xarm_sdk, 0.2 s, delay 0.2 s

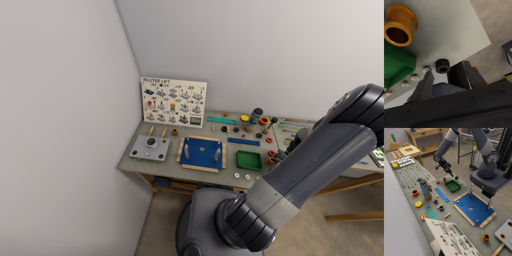R 284 -225 61, -47 23 -85, -42 -91 -1, 60. Base. Head 9 52. Camera 15 163 707, 61 9 -79, 15 -99 0
arm.set_servo_cartesian([283.7, -225.4, 60.7, -179.4, 31.6, -24.8])
arm.set_gripper_position(464)
base.move(0.0, 0.0, 0.0)
head.move(8.6, 52.0)

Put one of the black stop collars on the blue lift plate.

arm.set_servo_cartesian([264.9, -207.2, 61.1, -179.7, 31.4, 8.1])
base.move(-0.2, -0.1, 0.0)
head.move(8.5, 51.9)
